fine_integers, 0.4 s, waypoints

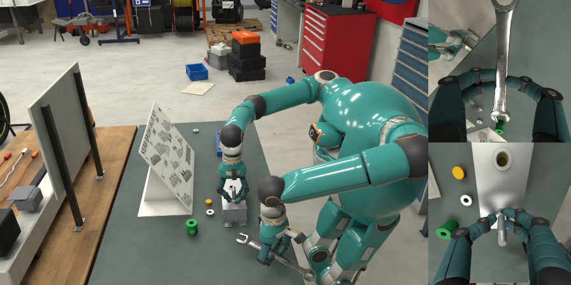R 502 85 80, -1 3 -100, -100 10 1, 10, tips 0 -13 145, 12 14 146, -12 13 146. L 462 375 102, -11 -9 -99, 79 59 -14, 12, tips 0 17 130, 12 -12 131, -12 -12 131. Base. Camera 732 1007 830, -16 -86 -49, -98 20 -4
50157,8522,8040,-21001,23182,394,1003,0,-1337,14524,1152,1410,14607,-1151,1342,14633,46151,37511,10238,-13743,-27543,2051,1240,0,1705,12990,1152,-1250,13122,-1151,-1239,13110,0,0,0

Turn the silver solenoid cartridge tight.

50029,8399,8031,-8601,30063,327,0,0,-437,14117,1151,924,14365,-1152,763,14395,46127,37510,10311,-13696,-27483,2000,0,0,381,12163,1151,240,12125,-1152,39,12308,1,-23,0
